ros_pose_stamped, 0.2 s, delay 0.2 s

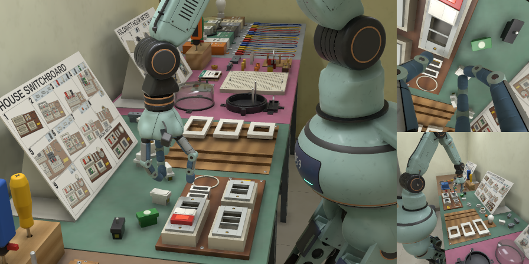R 426 87 96, 1 1 -100, 86 -51 1, 38, tips 0 -60 147, 9 5 146, -9 5 147. Base. Camera 548 1079 611, -18 -90 -39, -98 21 -3
pose: {position: {x: 0.4261, y: 0.0868, z: 0.0963}, orientation: {x: 0.869, y: 0.494, z: 0.006, w: 0.000}}
gripper: {position: 0.0377}
thumb: {thumb_x: 0.0000, thumb_y: -0.0600, thumb_z: 0.1468}
index: {index_x: 0.0089, index_y: 0.0047, index_z: 0.1462}
middle: {middle_x: -0.0091, middle_y: 0.0051, middle_z: 0.1469}
base: {forward: 0.0000, left: 0.0000, turn_left: 0.000}

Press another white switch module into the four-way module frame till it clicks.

pose: {position: {x: 0.4478, y: 0.0219, z: 0.0621}, orientation: {x: 0.893, y: 0.451, z: 0.005, w: 0.003}}
gripper: {position: 0.0380}
thumb: {thumb_x: 0.0000, thumb_y: -0.0605, thumb_z: 0.1469}
index: {index_x: 0.0088, index_y: 0.0053, index_z: 0.1460}
middle: {middle_x: -0.0090, middle_y: 0.0052, middle_z: 0.1470}
base: {forward: 0.0000, left: -0.0001, turn_left: 0.000}
